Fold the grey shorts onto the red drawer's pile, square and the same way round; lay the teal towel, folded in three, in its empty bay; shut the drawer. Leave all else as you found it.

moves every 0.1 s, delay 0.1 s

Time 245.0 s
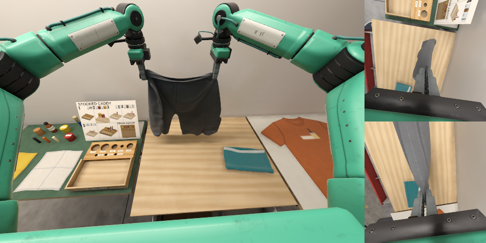C545 R540567391500600500496500600006e606531327 L458568387500600500496500600004e398531318

hold
hold
hold
hold
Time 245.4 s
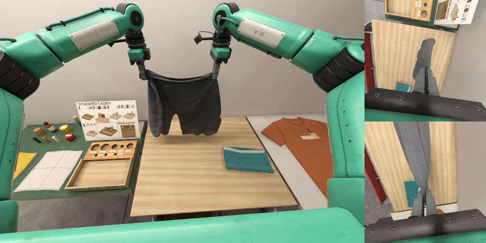C545 R540567391500600500496500600006e606531327 L458568387500600500496500600004e398531318

hold
hold
hold
hold
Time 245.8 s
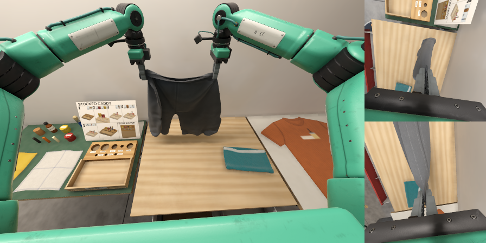C545 R540567391500600500496500600006e606531327 L458568387500600500496500600004e398531318

hold
hold
hold
hold
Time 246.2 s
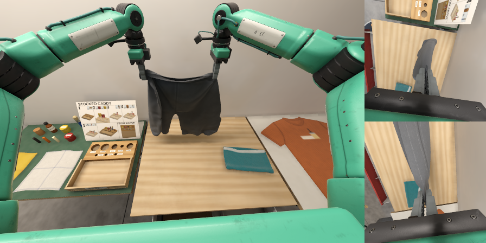C545 R540567391500600500496500600006e606531327 L458568387500600500496500600004e398531318

hold
hold
hold
hold
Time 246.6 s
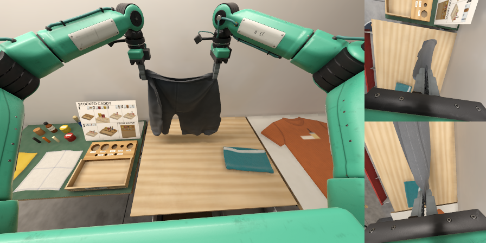C545 R540567391500600500496500600006e606531327 L458568387500600500496500600004e398531318

hold
hold
hold
hold
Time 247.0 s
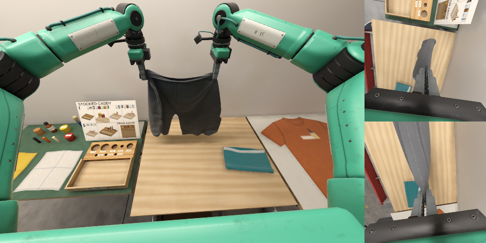C545 R540567391500600500496500600006e606531327 L458568387500600500496500600004e398531318

hold
hold
hold
hold
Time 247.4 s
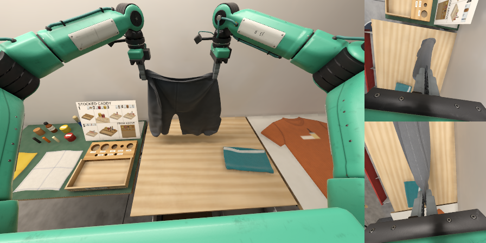C545 R540567391500600500496500600006e606531327 L458568387500600500496500600004e398531318

hold
hold
hold
hold
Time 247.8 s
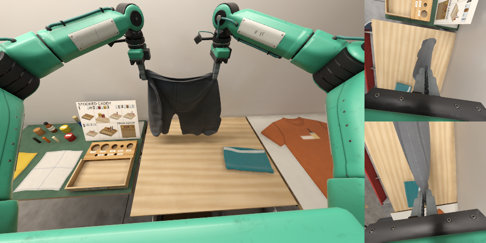C545 R540567391500600500496500600006e606531327 L458568387500600500496500600004e398531318

hold
hold
hold
hold
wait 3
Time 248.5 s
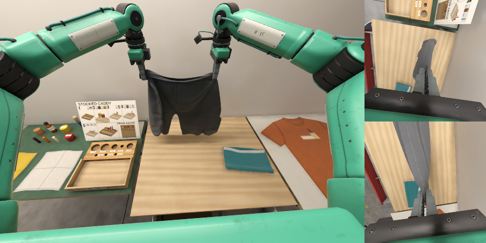C545 R540567391500600500496500600006e606531327 L458568387500600500496500600004e398531318

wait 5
R506499490 L506498490e502497500
R512499482 L513498482
R518498476 L518497476
R520497474 L520498474
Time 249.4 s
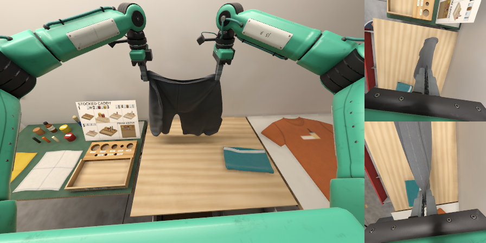C545 R544567386501600501496499600006e610531325 L461567383500600500496500600004e397529317

R520498473 L520499473
R520499473 L520499473
R519499474 L519499474e503495500
R518499475 L519499474
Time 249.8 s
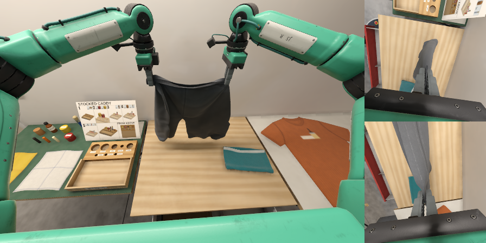C545 R552567376500600501496499600006e621532319 L470567373500600500496500600004e396529317

R517498476 L517499475
R514498479 L514499479
R508498487 L508498487
R502499487e505498495 L503498487
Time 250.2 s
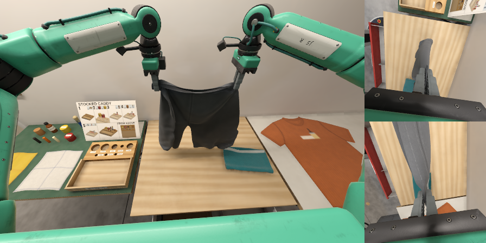C545 R559567367500600501496499600006e629534312 L476568364500600500496500600004e397527317

R501499451e520499480 L501499451
R504498406e536502462 L503499407e474492482
R504497422 L502497422
R500496508 L499495507
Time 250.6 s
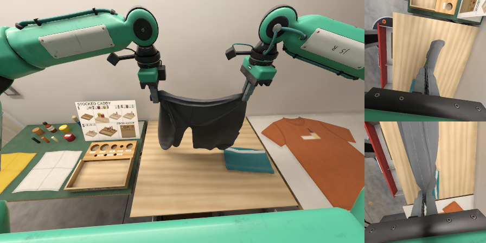C545 R561567342501600501496499600006e639533302 L478568339500600501496499600004e392525311

R494499590e462498542 L495499589e527511520
R491505616e452496547 L492506617e537511524
R492505601e454496539 L492506602e540507521
R494499579e454498534 L494499579e543506519
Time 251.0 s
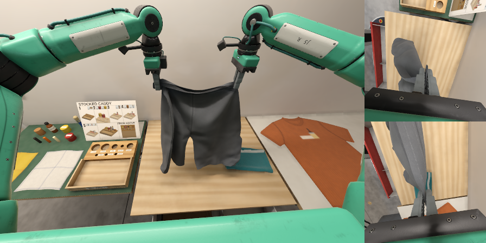C545 R558568374500600498496502600006e629533312 L476568371500600498496502600004e399528317

R496493562e452498531 L496493562e547504517
R499493516e481499512 L498493516
R502497464 L501497464
R504498430 L502498430
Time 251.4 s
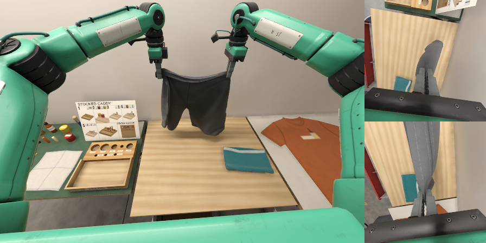C546 R558567391501600500496500600006e614532322 L475568388500600500496500600004e412529322

R503497418 L503497418e462497483
R504498406e541503464 L504498406e465493481
R505499392e543503457 L505499392e467491479
R505499410e532503465 L503500411e478493485
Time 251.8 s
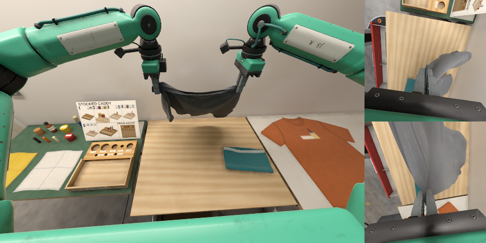C545 R560567356501600502496498600006e633533309 L478567353500600501496499600004e395526315

R500498493e499501501 L500499493e501502502
R494498578e467498536 L496499578e524510518
R492503593e462498539 L493503594e527510519
R495505552 L494504552
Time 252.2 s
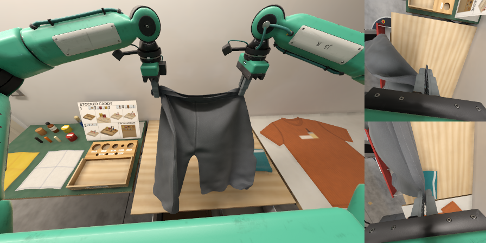C545 R559566363500600500496500600006e634534310 L477567359500600499496501600004e394527317

R499498508
L501491487
hold
hold
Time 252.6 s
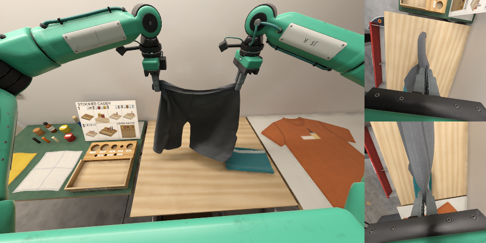C545 R559566366500600501496499600006e631533311 L477567363500600500496500600004e397527317

R498502506
hold
hold
R499497497 L499498497
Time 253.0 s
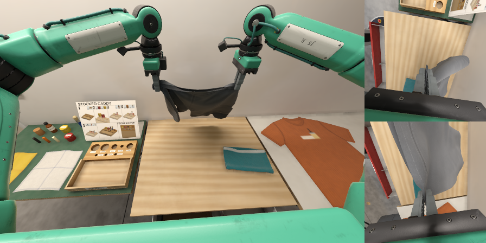C545 R559567367500600500496500600006e630533310 L477568364500600499496501600004e398527316

R498497498 L499498497
R498499501 L498499500
R498501503 L498500503
hold
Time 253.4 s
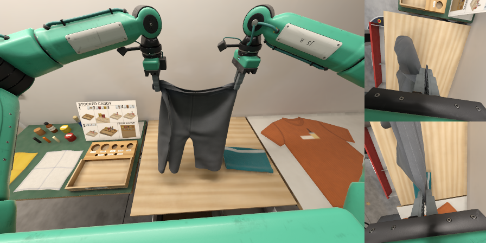C545 R559567368500600500496500600006e630533312 L476568365500600500496500600004e397527317

hold
hold
hold
hold
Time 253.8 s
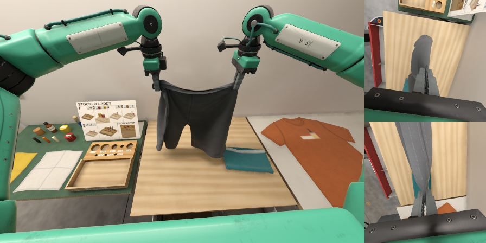C545 R559567368500600500496500600006e629533312 L476568365500600500496500600004e398528317

hold
hold
hold
hold
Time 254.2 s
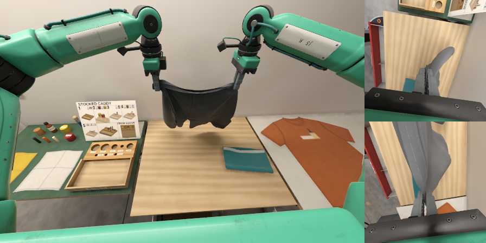C545 R559567369500600500496500600006e629533312 L476568365500600500496500600004e398527317

hold
hold
hold
hold
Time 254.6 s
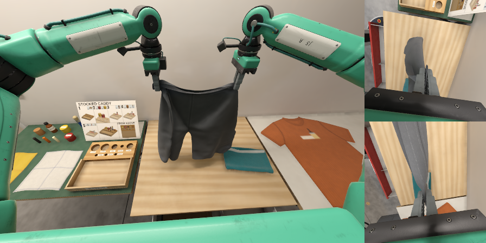C545 R559567368500600500496500600006e629533312 L476568365500600500496500600004e398527317

hold
hold
hold
hold
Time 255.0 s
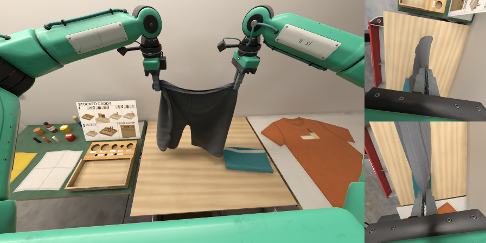C545 R559567369500600500496500600006e629533312 L476568365500600500496500600004e398528317

hold
hold
hold
hold
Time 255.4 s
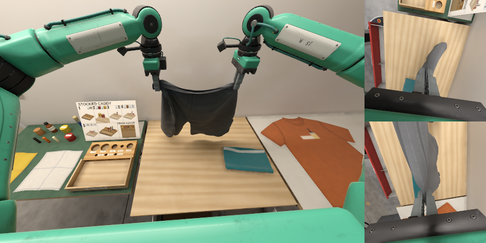C545 R559567369500600500496500600006e629533312 L476568365500600500496500600004e398528317

hold
hold
hold
hold
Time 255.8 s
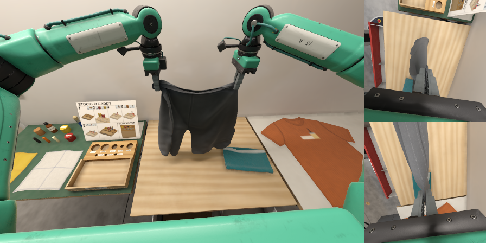C545 R559567369500600500496500600006e629533312 L476568365500600500496500600004e398527317

hold
hold
hold
hold
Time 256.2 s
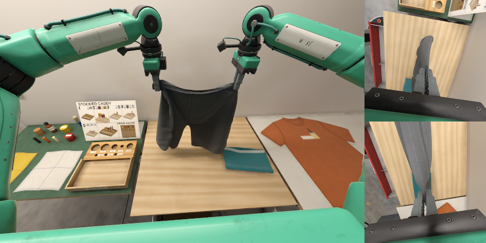C545 R559567369500600500496500600006e629533312 L476568365500600500496500600004e398528317

hold
hold
hold
hold
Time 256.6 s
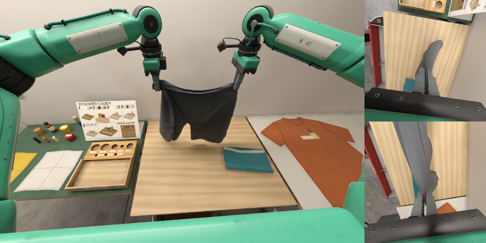C545 R559567369500600500496500600006e629533312 L476568365500600500496500600004e398528317

hold
hold
hold
hold
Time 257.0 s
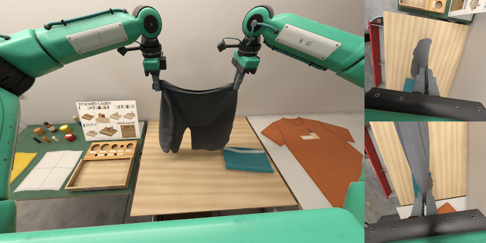C545 R559567369500600500496500600006e629533312 L476568365500600500496500600004e398527317

hold
hold
hold
hold
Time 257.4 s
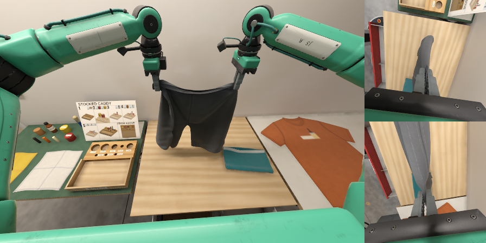C545 R559567369500600500496500600006e629533312 L476568365500600500496500600004e398528317

hold
hold
hold
hold
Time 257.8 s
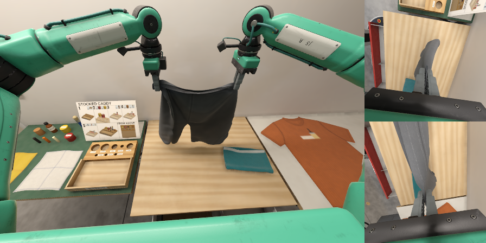C545 R559567369500600500496500600006e629533312 L476568365500600500496500600004e398528317

hold
hold
hold
hold
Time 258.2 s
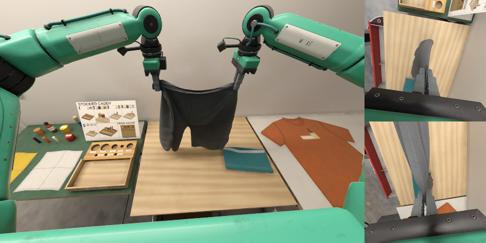C545 R559567369500600500496500600006e629533312 L476568365500600500496500600004e398528317

hold
hold
hold
hold
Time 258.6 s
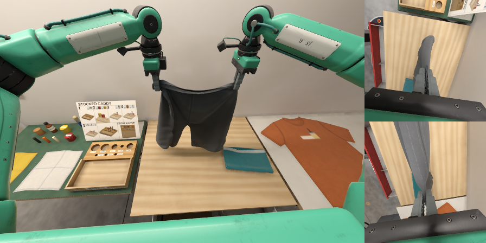C545 R559567369500600500496500600006e629533312 L476568365500600500496500600004e398528317

hold
hold
hold
hold
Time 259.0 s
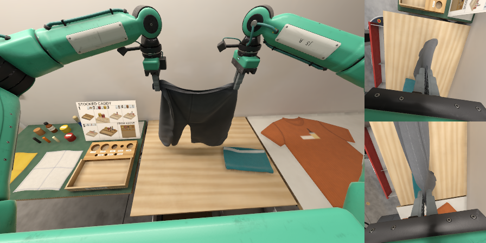C545 R559567369500600500496500600006e629533312 L476568365500600500496500600004e398528317

hold
hold
hold
hold
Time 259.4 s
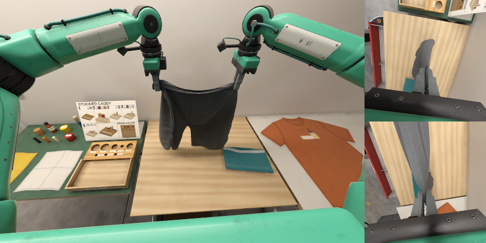C545 R559567369500600500496500600006e629533312 L476568365500600500496500600004e398528317

hold
hold
hold
hold
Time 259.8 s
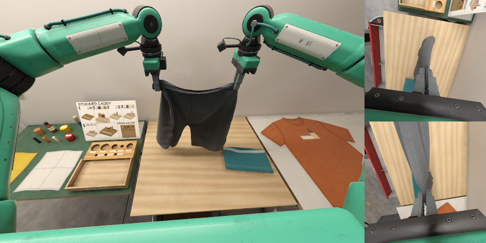C545 R559567369500600500496500600006e629533312 L476568365500600500496500600004e398528317

hold
hold
hold
hold
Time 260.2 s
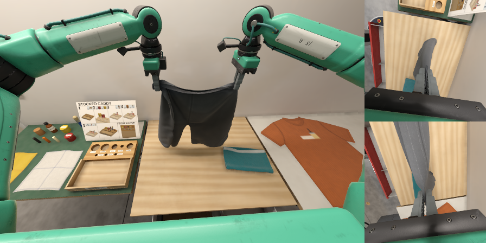C545 R559567369500600500496500600006e629533312 L476568365500600500496500600004e398528317

hold
hold
hold
hold
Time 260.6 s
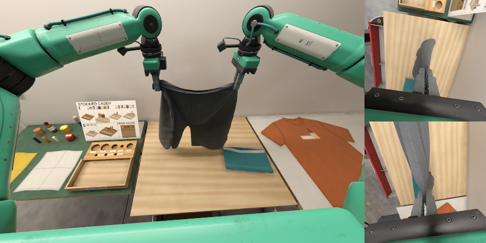C545 R559567369500600500496500600006e629533312 L476568365500600500496500600004e398527317

hold
hold
hold
hold
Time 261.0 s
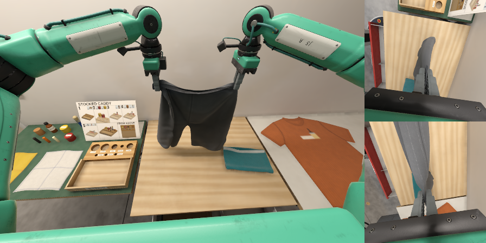C545 R559567369500600500496500600006e629533312 L476568365500600500496500600004e398528317

hold
hold
hold
hold
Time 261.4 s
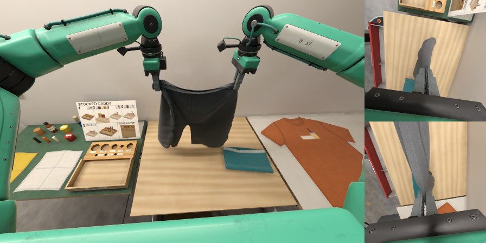C545 R559567369500600500496500600006e629533312 L476568365500600500496500600004e398528317

hold
hold
hold
hold
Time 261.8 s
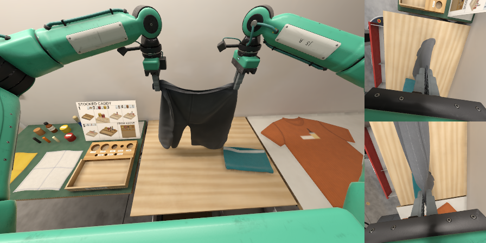C545 R559567369500600500496500600006e629533312 L476568365500600500496500600004e398528317

hold
hold
hold
hold
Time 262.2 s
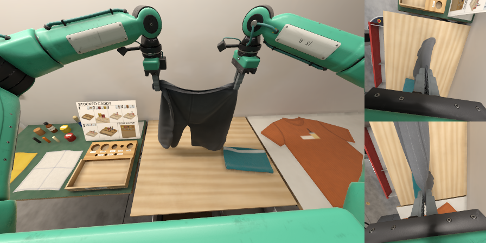C545 R559567369500600500496500600006e629533312 L476568365500600500496500600004e398528317

hold
hold
hold
hold
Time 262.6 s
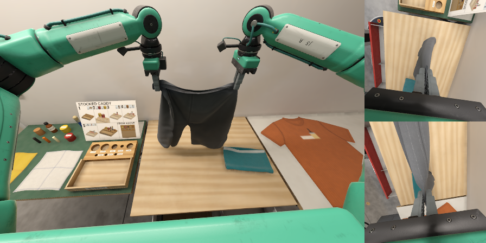C545 R559567369500600500496500600006e629533312 L476568365500600500496500600004e398528317

hold
hold
hold
hold
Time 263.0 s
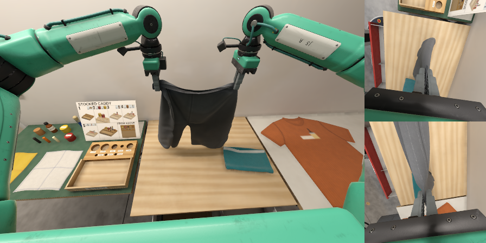C545 R559567369500600500496500600006e629533312 L476568365500600500496500600004e398528317

hold
hold
hold
hold
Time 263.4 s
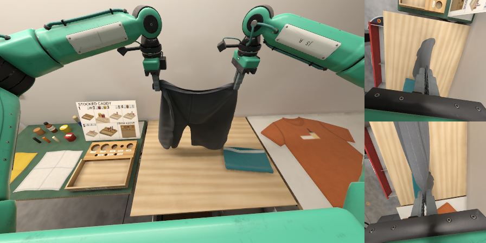C545 R559567369500600500496500600006e629533312 L476568365500600500496500600004e398528317

hold
hold
hold
hold
